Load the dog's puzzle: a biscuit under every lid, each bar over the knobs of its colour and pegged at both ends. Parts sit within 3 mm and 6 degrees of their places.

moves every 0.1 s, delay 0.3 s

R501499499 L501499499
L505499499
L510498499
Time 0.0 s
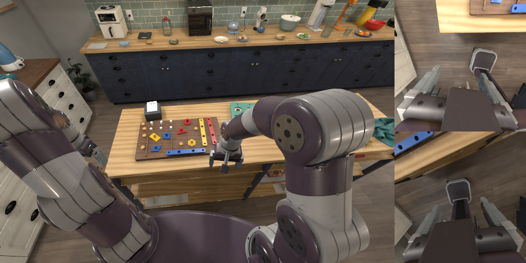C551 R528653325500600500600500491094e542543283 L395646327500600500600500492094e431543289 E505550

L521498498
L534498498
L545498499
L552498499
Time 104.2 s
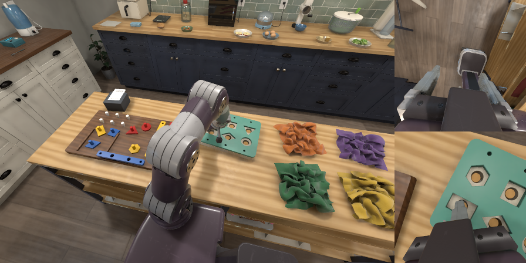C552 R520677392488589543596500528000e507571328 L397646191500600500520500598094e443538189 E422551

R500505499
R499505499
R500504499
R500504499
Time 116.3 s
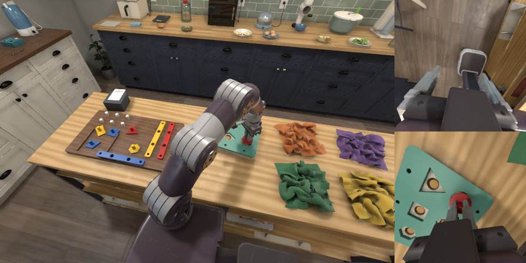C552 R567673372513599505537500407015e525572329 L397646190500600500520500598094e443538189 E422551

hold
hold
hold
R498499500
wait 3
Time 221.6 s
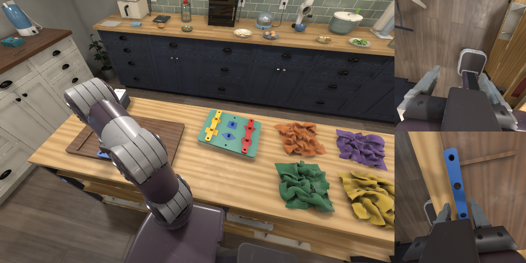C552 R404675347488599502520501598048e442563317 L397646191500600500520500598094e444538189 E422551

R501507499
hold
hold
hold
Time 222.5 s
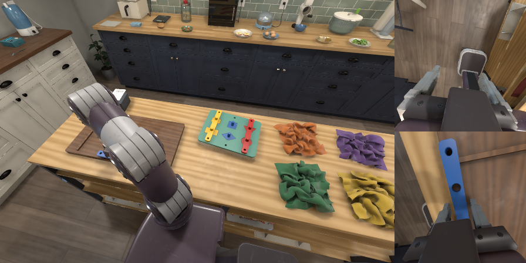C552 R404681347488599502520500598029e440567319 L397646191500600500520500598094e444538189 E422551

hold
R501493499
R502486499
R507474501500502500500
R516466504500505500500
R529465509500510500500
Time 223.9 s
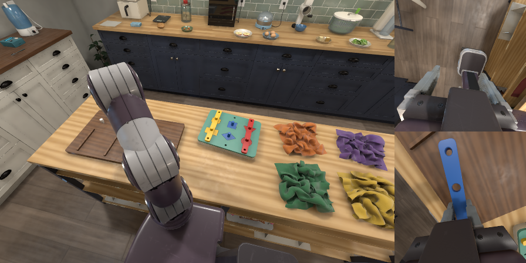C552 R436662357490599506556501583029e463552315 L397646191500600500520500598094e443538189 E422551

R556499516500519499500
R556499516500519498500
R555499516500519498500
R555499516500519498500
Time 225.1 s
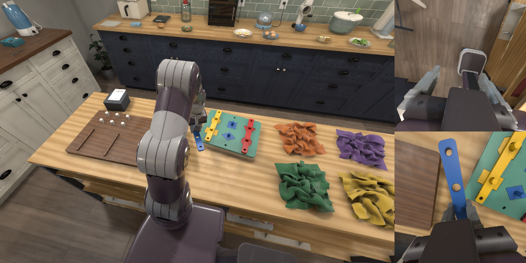C552 R503662379497600508599501517029e493556326 L397646191500600500520500598094e443538189 E422551

R554502515500519499500
R554504515499519499500
R552505515500519499500
R546508513500516499500
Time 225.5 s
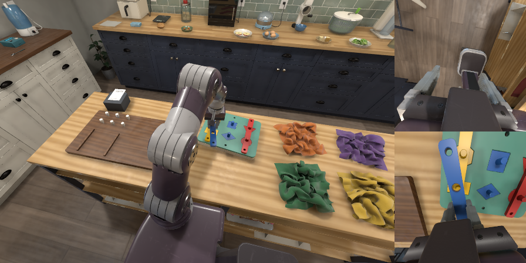C552 R526663385500600507599501490029e504563331 L397646191500600500520500598094e443538189 E422551

R537511510500513499500
R524512506500508499500
R512510502501504499500
R504505500501502499500
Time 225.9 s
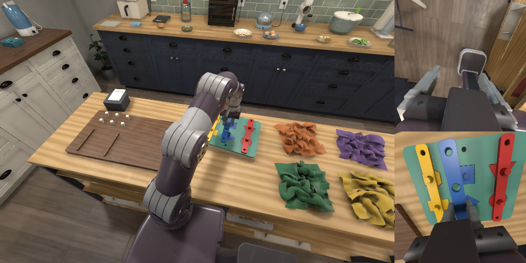C552 R544666391501600506595501468029e514573336 L396646190500600500520500598094e443538189 E422551

hold
hold
hold
hold
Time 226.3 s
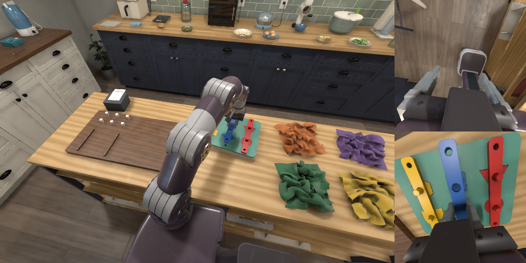C552 R547669392502600506593500464029e516576337 L397646190500600500520500598094e443538189 E422551

hold
R499498499
R498498499
hold
R499499500
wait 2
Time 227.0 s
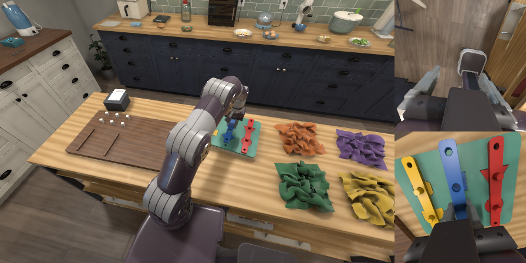C552 R547669392502600506593500464029e516575337 L397646190500600500520500598094e443538189 E422551

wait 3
R500500499
R500501498
R500502498501500501500
R500502499
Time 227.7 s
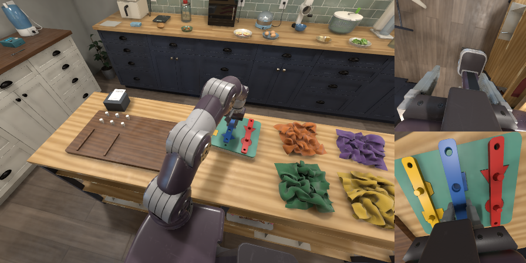C552 R547669392502600506593500464029e516576338 L397646190500600500520500598094e443538189 E422551

R499503499
R499504499
R499504499
R499504499
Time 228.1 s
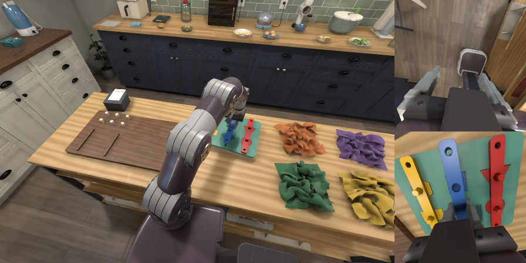C552 R547671392501600507593501464029e517577338 L397646190500600500520500598094e443538189 E422551

R499504499
R499504499
R500504499
R499505499
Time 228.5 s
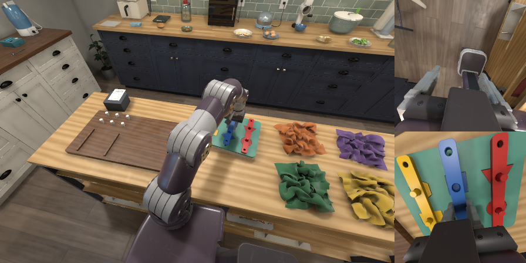C552 R547673392501600507593501464029e517578338 L397646190500600500520500598094e443538189 E422551

R499505499
R499504500
R500503500
R500503499
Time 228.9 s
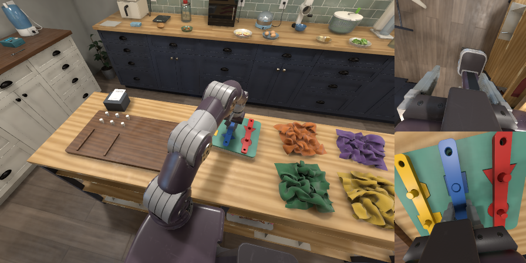C552 R547676392501600507593501464029e517579339 L397646190500600500520500598094e443538189 E422551

R499504499
R499505499
R499504499
R500504499
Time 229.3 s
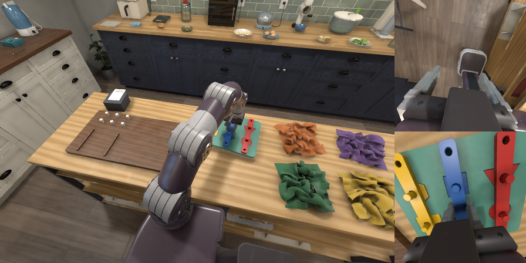C552 R547678392501600507593501464029e518580339 L397646190500600500520500598094e443538189 E422551

R500502499
R499501499
hold
hold
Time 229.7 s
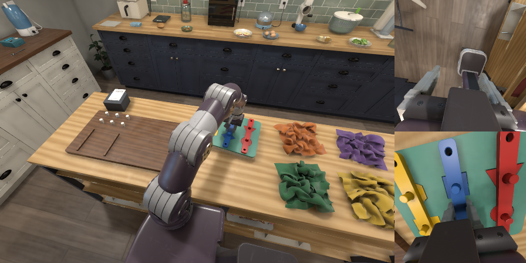C552 R547679392501600507593501464029e518582340 L397646190500600500520500598094e443538189 E422551

R500499499
hold
hold
hold
R499499499500500500510
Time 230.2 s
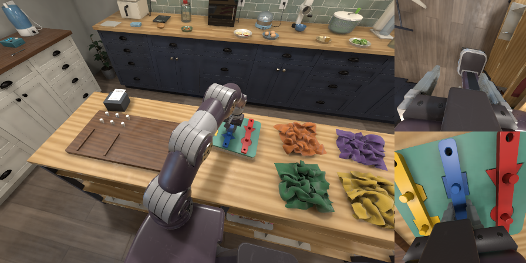C552 R547679392501600507593501464029e518582340 L397646191500600500520500598094e443538189 E422551

R499499500500500500508
hold
hold
hold
R499495499
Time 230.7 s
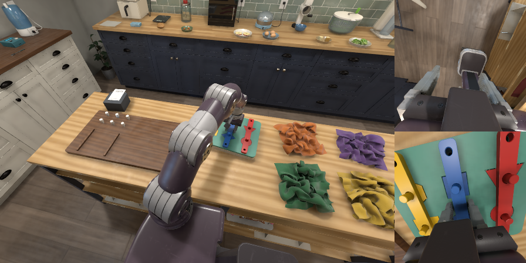C552 R547679392501600507593501464037e518582340 L397646190500600500520500598094e443538189 E422551

R499490498
R494481499500499500500
R485471500501497500500
R471469502502495499500
R458474503502493499500
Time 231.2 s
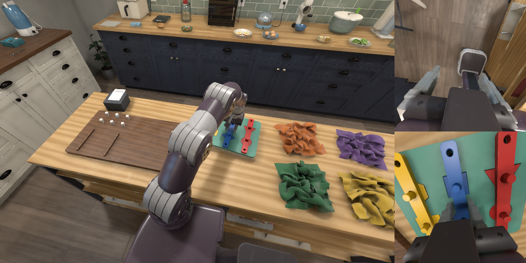C552 R546676392501600507593501464037e517579339 L396646190500600500520500598094e443538189 E422551

R448482504502492499500
R445488505503491500500
R444493505503490500500
R444495505503491500500
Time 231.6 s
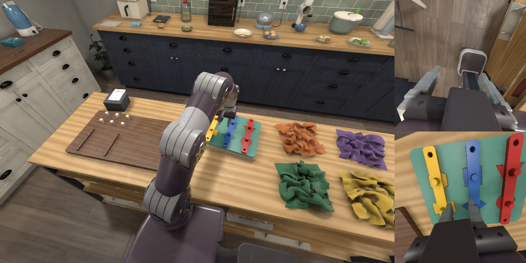C552 R531665393502599510596501473037e507568336 L397646191500600500520500598094e443538189 E422551

R444497504503491500500
R443498504503490500500
R444499504503490500500
R443500505503491500500
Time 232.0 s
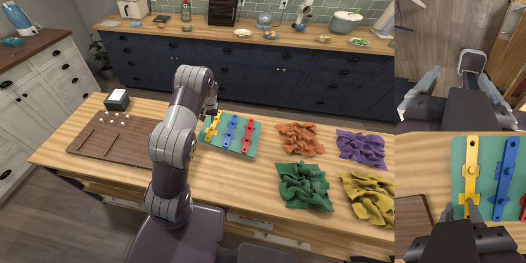C552 R508663395502599515599500486037e495563334 L397646190500600500520500598094e443538189 E422551

R444500505503491501500
R443499504504490501500
R443499504504490501500
R443499504503491501500
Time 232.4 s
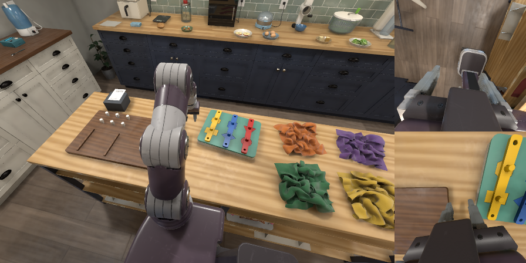C552 R485663397500598519600500499037e484561334 L397646191500600500520500598094e443538189 E422551

R443499505503491501500
R442499505504490501500
R444499504504490501500
R443499504503490501500
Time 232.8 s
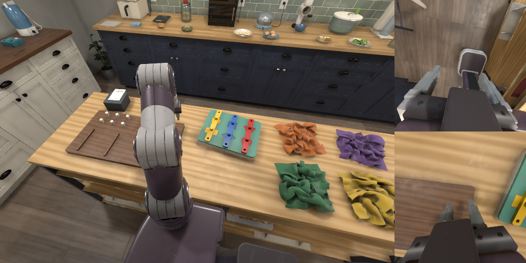C552 R462663400497597524599500513037e473562334 L397646191500600500520500598094e443538189 E422551

R443499504503491502500
R442499504503491502500
R443499504503490502500
R444499505504490502500
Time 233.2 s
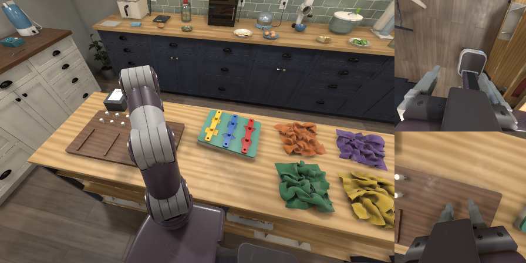C552 R438663401493596527597500526037e462565335 L397646191500600500520500598094e443538189 E422551

R444499504504490502500
R443499504503490502500
R443500504503491502500
R444501504504491502500
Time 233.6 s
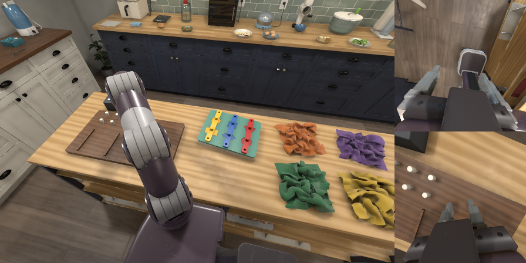C552 R415663403487594530592500539037e451570335 L397646191500600500520500598094e444538189 E422551

R444502504504490502500
R445504504503490502500
R451507504503492502500
R459509503503493502500
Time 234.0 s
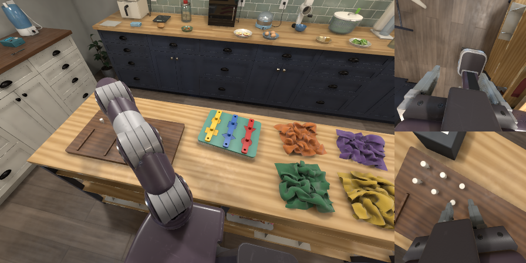C552 R391663405482593532586500551037e440580337 L397646191500600500520500598094e444538189 E422551

R472510502502495502500
R485509501
R494506500501499501500
hold
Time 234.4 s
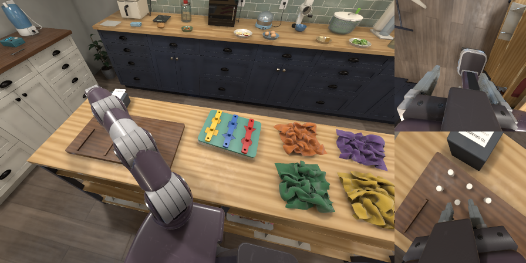C552 R374667406477592532581499559037e432594338 L397646190500600500520500598094e444538189 E422551

hold
hold
hold
hold
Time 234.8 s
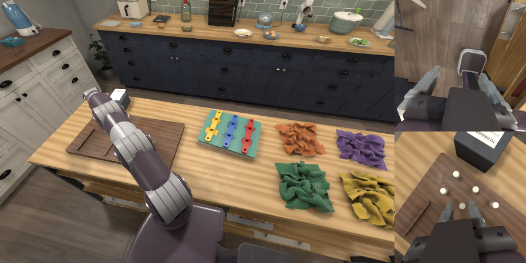C552 R372669406476591533580500560037e431596338 L397646191500600500520500598094e444538189 E422551

R502498499
hold
R502498499
hold
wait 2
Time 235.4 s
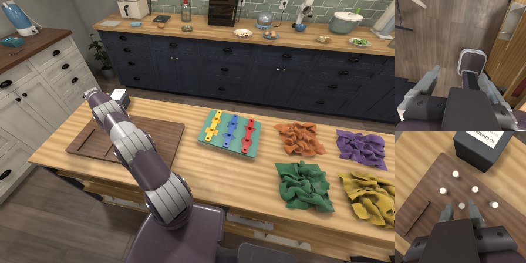C552 R373669407476591533580500560037e431596338 L397646191500600500520500598094e444538189 E422551

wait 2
R501502499
R501506499
R501511499
R502515498
R502516498
R501514498
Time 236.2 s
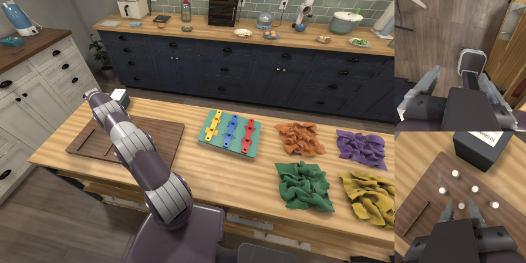C552 R373671407476591533580500560037e431598339 L397646191500600500520500598094e444538189 E422551

R501509499
R501505498
R501501499
hold
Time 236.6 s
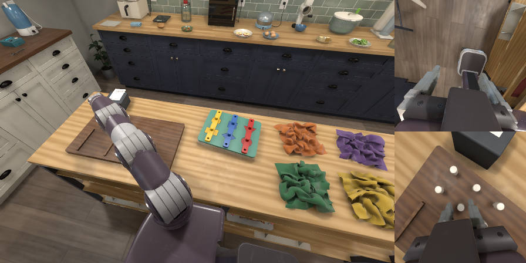C552 R373678406476591533580500560037e431601339 L397646190500600500520500598094e444538189 E422551

hold
hold
R500498499500500501472
hold
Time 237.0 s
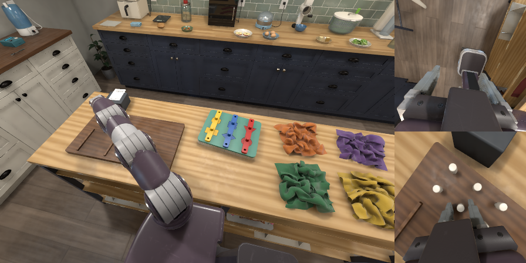C552 R373679406476591533580500560037e431602339 L397646190500600500520500598094e444538189 E422551

hold
hold
hold
hold
R501493499
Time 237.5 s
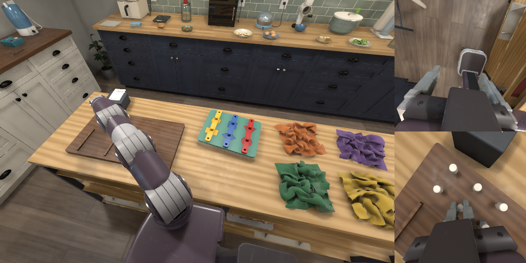C552 R373679406475591533580500560016e431602339 L397646190500600500520500598094e444538189 E422551

R501485499
R503472499
R507463499500501499500
R520459499500503499500
R534461499499506500500
R547468499499508500500
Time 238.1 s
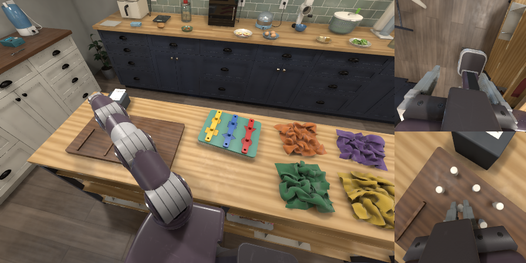C552 R374671406475591533580500560016e432594338 L397646190500600500520500598094e444538189 E422551

R554477500499510499500
R557486500500510499500
R558491500500510499500
R559494499499510499500
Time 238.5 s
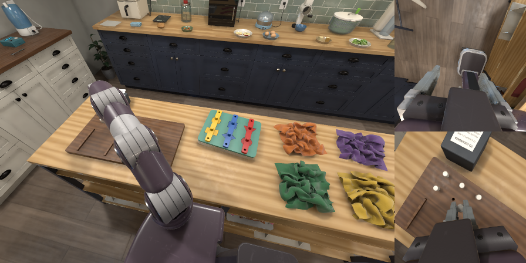C552 R388657407478591535585501552016e442577336 L397646191500600500520500598094e444538189 E422551

R559497499499511499500
R560498500500511500500
R560499500500511500500
R560499500500511499500
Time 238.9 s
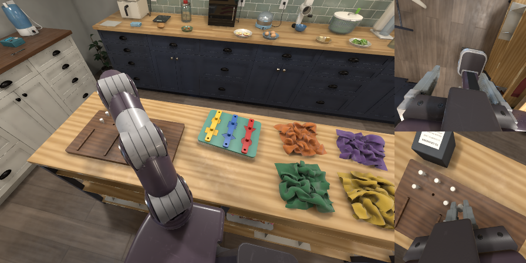C552 R412654407484591537592500539016e453567333 L397646191500600500520500598094e444538189 E422551

R560500499499511499500
R559500499499511499500
R560500500500511499500
R560499500500511499500
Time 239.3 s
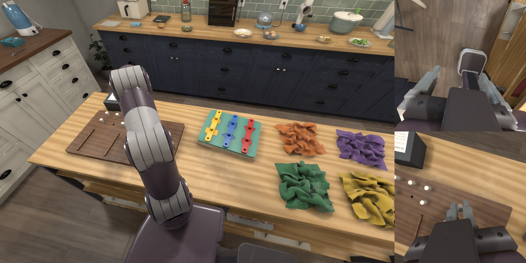C552 R436653408489591540597500525016e464561332 L397646191500600500520500598094e443538189 E422551

R560499500500511500500
R560499499500511500500
R560499499500511499500
R561500499500511499500
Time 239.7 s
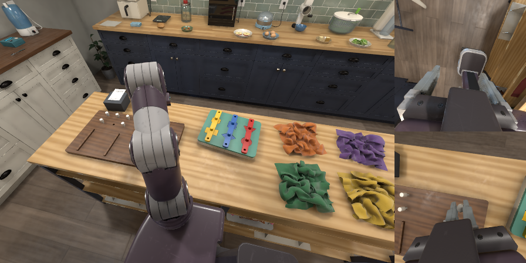C552 R460654408496591540600500510016e474559331 L397646191500600500520500598094e443538189 E422551

R560500500500511499500
R560499500500511499500
R560499500500511499500
R559499499500511499500
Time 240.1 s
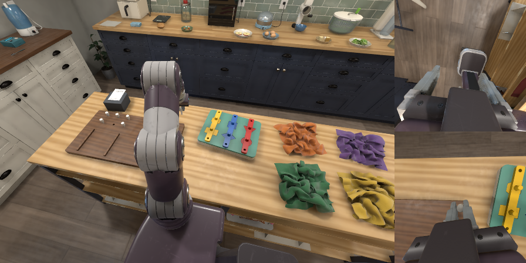C552 R484654408501591541600501495016e484558331 L397646191500600500520500598094e443538189 E422551

R559500499500511499500
R559500499500511499500
R559499499500510499500
R559499499500510499500
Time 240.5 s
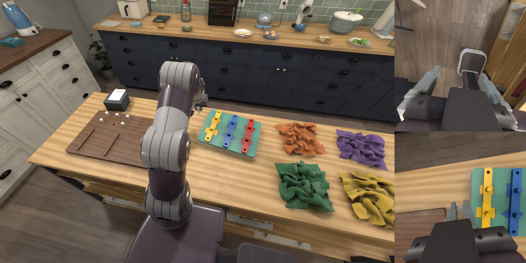C552 R508653409508591540598500479016e494560332 L397646191500600500520500598094e443538189 E422551

R559500499500511500500
R560500499500511499500
R559501499500511499500
R559502499500511499500
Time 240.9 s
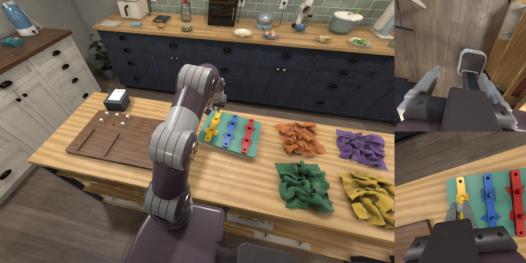C552 R532654409514592538594500466016e504564333 L397646190500600500520500598094e443538189 E422551

R559504499500511499500
R559507499500511499500
R555510499501510499500
R546515499501509499500
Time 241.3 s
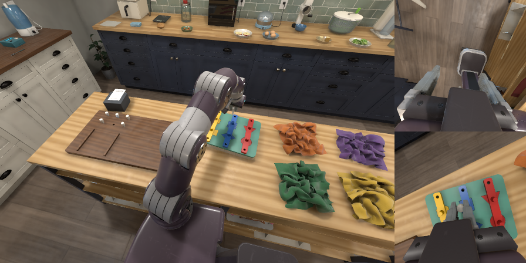C552 R556654409519592535588500452016e516572336 L397646190500600500520500598094e443538189 E422551

R536519499501507499500
R521517499
R509513499500502499500
R502507499
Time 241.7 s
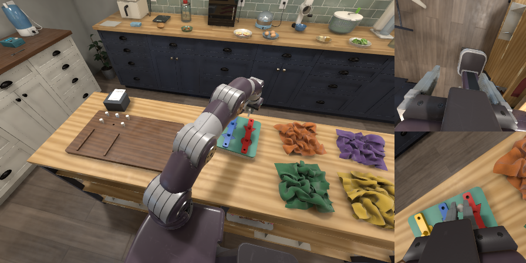C552 R577660409524592532580500440016e525586338 L396646190500600500520500598094e443538189 E422551

hold
hold
hold
hold
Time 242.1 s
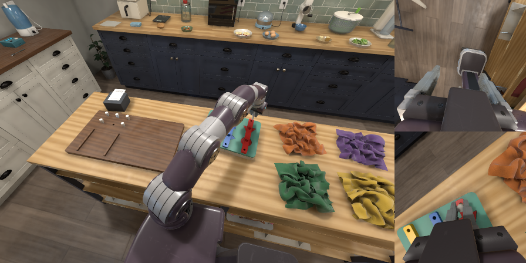C552 R581664409525592531579500438016e527589339 L396646190500600500520500598094e443538189 E422551

hold
R498499499
hold
hold
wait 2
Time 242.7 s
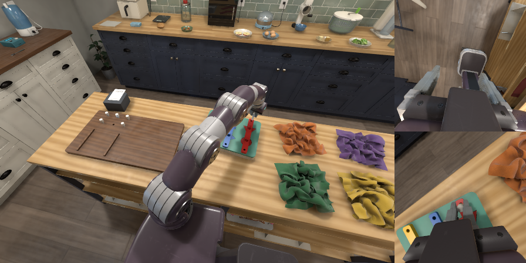C552 R581665409525592531579500438016e527589339 L396646190500600500520500598094e443538189 E422551

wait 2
R498499499501500500500
R497501500502500500500
R498502500502500500500
R498503499502500500500
R498504499
R499504499
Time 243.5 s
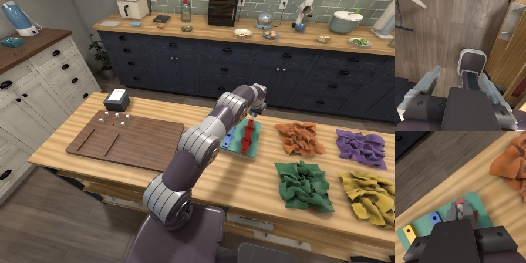C552 R581665409525591533579501438016e527589339 L396646190500600500520500598094e443538189 E422551

R499504499
R500504499
R499504499
R499505499
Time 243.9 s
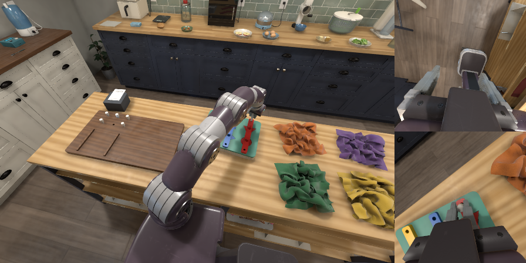C552 R580667409525591534579501438016e527589339 L396646190500600500520500598094e443538189 E422551

R499504500
R499504500
R499504499
R499505499
